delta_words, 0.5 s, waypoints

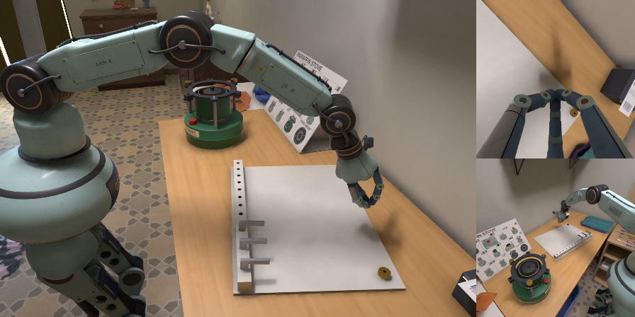R 317 534 653, 43 90 -6, 31 -21 -93, 0, tips 0 -8 147, 6 3 147, -7 3 147. Base. Camera 644, 0 53 85, 100 1 0

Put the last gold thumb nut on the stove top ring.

R right 15 down 24 near 116 tipnear 6 ccw 2 tipright 4t500504498i495497497m505497497 B500500500
